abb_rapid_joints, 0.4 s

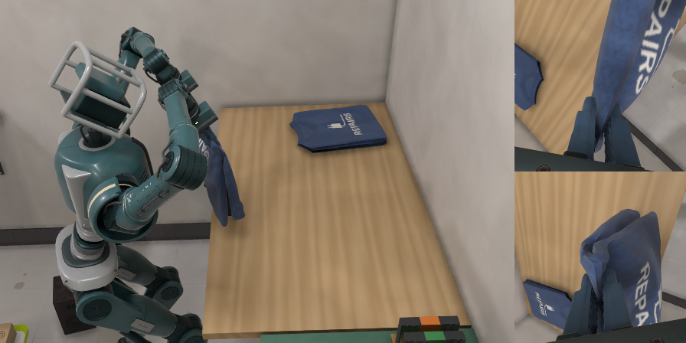R joints 147 36 -95 120 -63 89 172, 337 -98 1187, 46 0 -89, -89 -1 -46, 8. L joints 136 36 -83 120 -68 98 -3, 338 103 1189, 47 0 -88, -88 -1 -47, 10. Torso joints 347. Base. Camera 13 -1401 2079, 26 76 -60, 94 -35 -3
T_ROB_R: MoveAbsJ [147.5,35.7,-95.4,120.0,-62.9,88.6,172.2], vmax, fine, tool0;
T_ROB_R: g_MoveTo 7.5;
T_ROB_L: MoveAbsJ [136.2,36.4,-83.0,120.1,-68.1,97.8,-3.4], vmax, fine, tool0;
T_ROB_L: g_MoveTo 10.0;
Set_torso [347.4];
Set_base [0.0,0.0,0.0];

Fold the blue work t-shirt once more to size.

T_ROB_R: MoveAbsJ [147.4,35.6,-95.5,119.9,-62.9,88.6,172.3], vmax, fine, tool0;
T_ROB_R: g_MoveTo 6.3;
T_ROB_L: MoveAbsJ [136.1,36.5,-83.0,120.1,-68.2,97.8,-3.5], vmax, fine, tool0;
T_ROB_L: g_MoveTo 7.7;
Set_base [-27.0,39.0,-12.2];
